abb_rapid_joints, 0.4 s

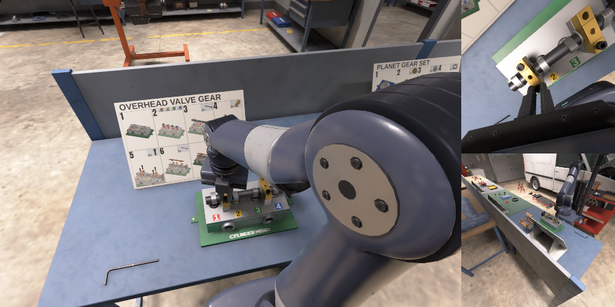R joints -15 10 110 0 60 36, 361 82 142, 0 0 -100, -35 -94 0, 11. Torso joints 499. Base. Head -11 46. Camera 20 138 666, 68 -14 -72, -20 -98 0
MoveAbsJ [-15.2,10.0,109.7,-0.1,60.0,35.7], vmax, fine, tool0;
g_MoveTo 10.6;
Set_torso [499.3];
Set_base [0.0,0.0,0.0];
Set_head [-11.4,45.9];

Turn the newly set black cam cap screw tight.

MoveAbsJ [-15.4,10.1,109.8,-0.2,60.2,92.1], vmax, fine, tool0;
g_MoveTo 0.0;
Set_base [0.0,-0.1,0.0];
